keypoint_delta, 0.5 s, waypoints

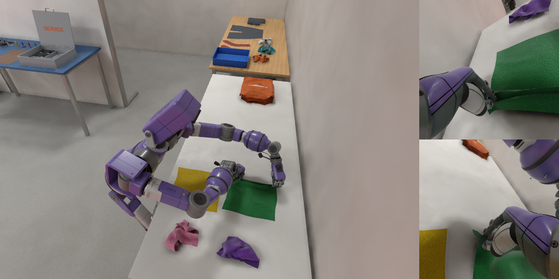R 175 1124 952, 1 100 4, 68 -4 73, 0, tips 18 41 123, 27 54 125, 3 55 125, -12 50 122. L 395 1124 900, 1 100 1, -26 -1 96, 0, tips 14 -47 121, 25 -53 125, 5 -56 125, -12 -49 122. Base. Camera 1956, 1 66 75, 100 -2 0

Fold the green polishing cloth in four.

R501490495497499503497499503t502532483i493481491m501489495r500499500 L499490493499499506499500506t505475486i495518491m500511494r500500500 B500500500
